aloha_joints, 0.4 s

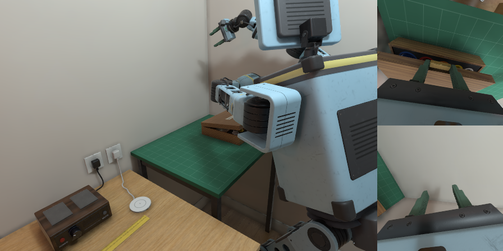R joints 143 6 -84 47 -98 57 -63, 716 -3 1405, 83 36 -43, 40 16 90, 59. L joints 114 -8 -93 82 -102 92 -68, 460 -111 969, 25 9 -96, -37 93 -1, 50. Torso joints 443. Base. Camera -427 718 1411, 84 -38 -37, -44 -90 -6
[1.993, -0.138, -1.630, 1.435, -1.785, 1.606, -1.191, 0.45, 2.490, 0.100, -1.460, 0.822, -1.718, 0.997, -1.108, 0.53, 0.443, 0.000, 0.000, 0.000]

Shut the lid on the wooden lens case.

[1.942, -0.133, -1.640, 1.407, -1.778, 1.571, -1.199, 0.36, 2.490, 0.100, -1.460, 0.821, -1.718, 0.996, -1.109, 0.53, 0.443, 0.000, 0.000, 0.000]
